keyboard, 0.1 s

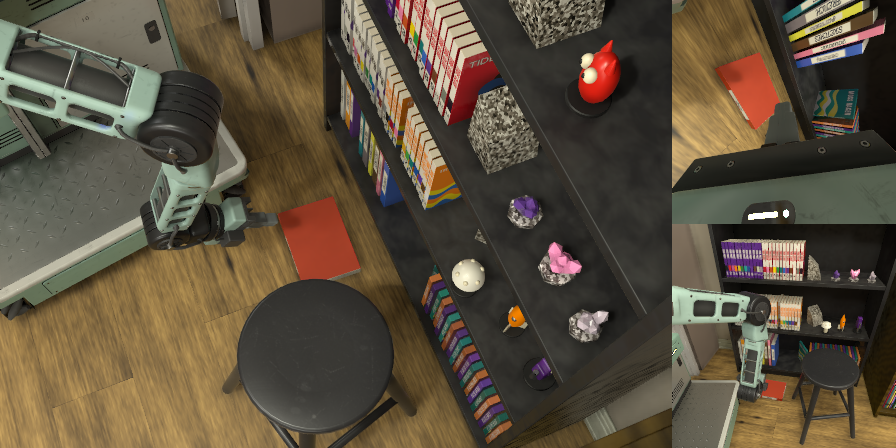R -120 1421 615, 75 59 29, 59 -80 9, 0. Camera 1610, 0 92 39, 100 0 0

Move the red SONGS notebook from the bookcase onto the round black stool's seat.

> a2 f4 s4 k2 q1
